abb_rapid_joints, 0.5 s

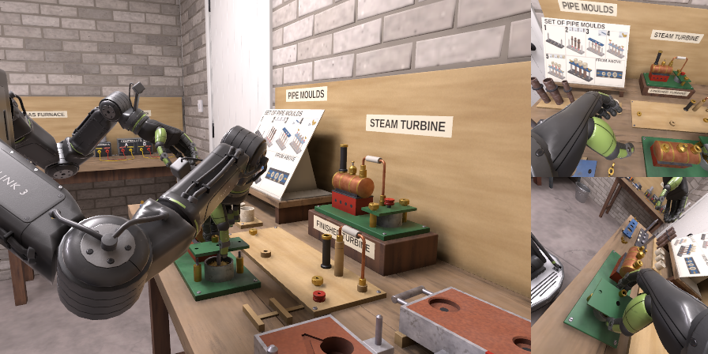R joints 47 34 -40 96 83 -88 -46, 458 -120 930, 0 -1 -100, -1 100 -1, 53, tips 15 13 124, 23 81 125, 6 81 125, -10 42 56, -22 42 51. L joints 30 54 -17 134 49 -79 84, 457 189 1058, 23 -60 -77, -93 -36 0, 62, tips 15 -8 124, 21 -85 125, 4 -86 126, -13 -86 122, -28 -88 109. Torso joints 439. Camera 252 -819 1196, 40 90 -18, 91 -41 -1
T_ROB_R: MoveAbsJ [47.3,33.7,-39.6,95.8,83.2,-88.1,-46.5], vmax, fine, tool0;
T_ROB_R: g_MoveTo 52.9;
T_ROB_R: Set_thumb [15.1,12.8,124.4];
T_ROB_R: Set_index [23.5,80.6,125.3];
T_ROB_R: Set_middle [6.0,80.7,125.1];
T_ROB_R: Set_ring [-10.0,42.4,55.9];
T_ROB_R: Set_little [-22.0,42.0,50.5];
T_ROB_L: MoveAbsJ [30.3,53.6,-17.3,134.1,49.5,-78.8,84.3], vmax, fine, tool0;
T_ROB_L: g_MoveTo 62.1;
T_ROB_L: Set_thumb [14.8,-8.0,124.5];
T_ROB_L: Set_index [21.2,-84.5,124.9];
T_ROB_L: Set_middle [4.4,-85.6,125.7];
T_ROB_L: Set_ring [-12.6,-85.6,122.0];
T_ROB_L: Set_little [-27.6,-87.9,109.3];
Set_torso [439.2];

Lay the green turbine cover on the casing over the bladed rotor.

T_ROB_R: MoveAbsJ [46.2,33.6,-40.0,95.2,82.5,-87.0,-47.5], vmax, fine, tool0;
T_ROB_R: g_MoveTo 38.4;
T_ROB_R: Set_thumb [16.0,31.1,121.8];
T_ROB_R: Set_index [22.7,71.2,124.5];
T_ROB_R: Set_middle [5.9,71.4,123.2];
T_ROB_R: Set_ring [-10.2,42.5,55.8];
T_ROB_R: Set_little [-21.3,41.2,50.9];
T_ROB_L: Set_thumb [14.9,-7.7,124.5];
T_ROB_L: Set_index [21.2,-84.7,124.9];
T_ROB_L: Set_middle [4.5,-86.4,125.8];
T_ROB_L: Set_ring [-12.5,-86.5,121.9];
T_ROB_L: Set_little [-27.5,-87.3,109.4];
